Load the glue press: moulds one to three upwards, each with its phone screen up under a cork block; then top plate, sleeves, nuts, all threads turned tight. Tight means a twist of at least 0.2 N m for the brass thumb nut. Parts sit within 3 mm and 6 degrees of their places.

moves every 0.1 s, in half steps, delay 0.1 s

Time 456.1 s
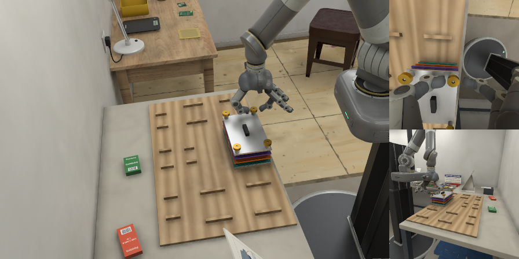C540 R537717528500600500599500516035t500470658i530624657m500528660r470620661e582573482

R514458482500482500500t500492501m500509503
R517450477500476500500t500489509m500517516
R518446473500474500500t500483516m500512514
R519444470500472500500t500487514m500509511
R519446470500470498500e585466565
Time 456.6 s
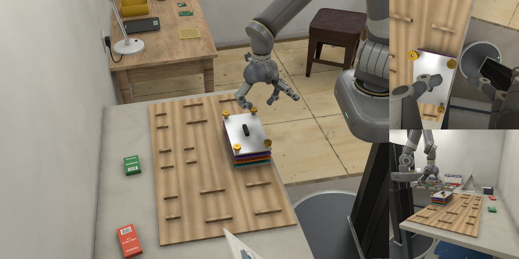C540 R540704523499600500594501534060t500460666i530624657m500543673r470625657e599564486

R516456475501474498500e572474579
R514464482501480498500
R512470483500482498500
R514468480500482498500e547498612
R517458477500476500500e554506606
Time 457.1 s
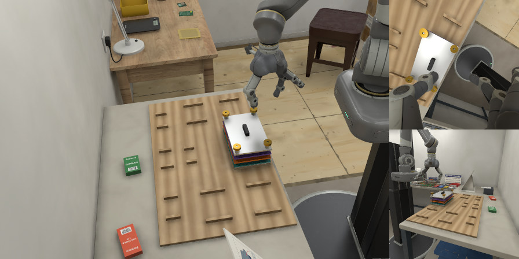C540 R544693516500600500583500555071t500452675i530625657m500545677r470625657e618558509

R521446470500468500500e558510584
R523448467500466500500e550510551
R519456470500470500500e538506528
R516466475500476498500e528504512
R514476480500480498500e517502502
